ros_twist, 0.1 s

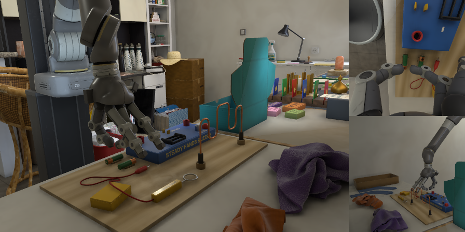R 564 -141 849, 5 1 -100, 99 14 5, 13, tips 0 -19 158, 30 125 157, 0 17 160, -30 125 157. Base. Camera 1173 -512 1098, -70 67 -25, 69 72 -3

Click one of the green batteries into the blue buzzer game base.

twist: {linear: {x: -0.022, y: -0.033, z: -0.033}, angular: {x: 0.00, y: 0.00, z: 0.00}}
gripper: {position: 0.013}
thumb: {thumb_x: 0.000, thumb_y: 0.000, thumb_z: 0.000}
index: {index_x: 0.000, index_y: 0.000, index_z: 0.000}
middle: {middle_x: 0.000, middle_y: 0.000, middle_z: 0.000}
ring: {ring_x: 0.000, ring_y: 0.000, ring_z: 0.000}
cmd_vel: {linear: {x: 0.000, y: 0.000}, angular: {z: 0.00}}
